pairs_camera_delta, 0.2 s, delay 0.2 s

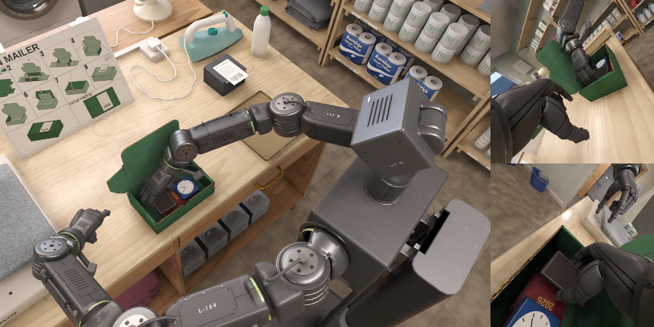R -250 102 1162, -12 52 84, -75 51 -42, 54, tips 12 7 104, 17 73 105, 4 73 105, -10 72 102, -23 71 91. L -375 164 1021, -8 25 97, -38 89 -26, 40, tips 12 -3 105, 13 -75 105, 5 -37 62, -8 -34 55, -18 -33 50. Base. Camera 1945, 9 -56 -83

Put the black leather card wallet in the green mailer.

R: position x=-2 y=+11 z=+16 rotation rx=+0.1 ry=-0.1 rz=+0.1 grip=-15 thumb thumb_x=+1 thumb_y=+19 thumb_z=-2 index index_x=+0 index_y=-11 index_z=-1 middle middle_x=+0 middle_y=-4 middle_z=-1 ring ring_x=+0 ring_y=-4 ring_z=+0 little little_x=+0 little_y=+0 little_z=+0 | L: position x=+0 y=+0 z=+0 grip=-1 thumb thumb_x=+0 thumb_y=+0 thumb_z=+0 index index_x=+0 index_y=+0 index_z=+0 middle middle_x=+0 middle_y=+0 middle_z=+1 ring ring_x=+0 ring_y=+0 ring_z=+0 little little_x=+0 little_y=+0 little_z=+0 | base forward=+0 left=+0 turn_left=+0.0
